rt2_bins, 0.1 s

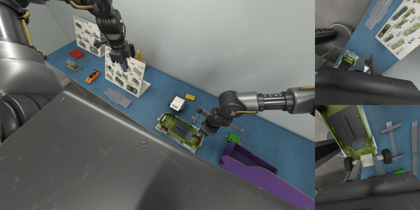R 390 -130 985, 1 0 -100, 97 -25 1, 33. L 430 382 1220, 0 0 -100, 95 30 0, 15. Base. Camera 109 30 1615, 44 22 -87, 45 -89 0

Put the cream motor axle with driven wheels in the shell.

0 123 134 121 127 128 135 255 128 128 128 128 128 128 221 128 128 128
